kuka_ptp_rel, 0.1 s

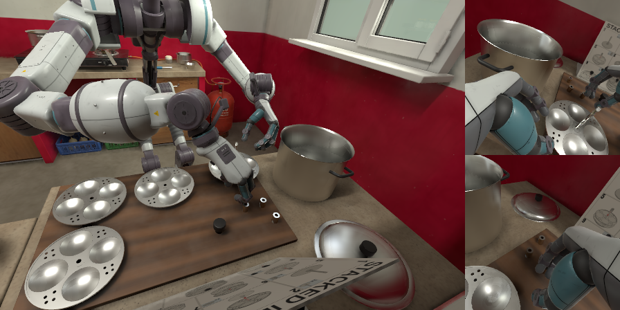R joints 93 30 -66 93 56 -68 47, 814 13 65, -16 21 -96, 96 26 -11, 29, tips 22 33 153, 33 83 155, 9 83 154. L joints 36 45 -12 129 40 -63 82, 650 183 84, 21 -73 -65, -91 -39 14, 36, tips 21 -30 153, 34 -86 154, 9 -86 155. Torso joints 406. Base. Camera 1163 -236 480, -68 45 -58, 50 86 8

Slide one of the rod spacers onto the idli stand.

R: PTP_REL {A1 0.63, A2 -1.11, A3 -1.06, A4 -0.14, A5 -3.86, A6 -1.89, A7 2.95}
R: GRIP(29.6)
L: GRIP(36.5)
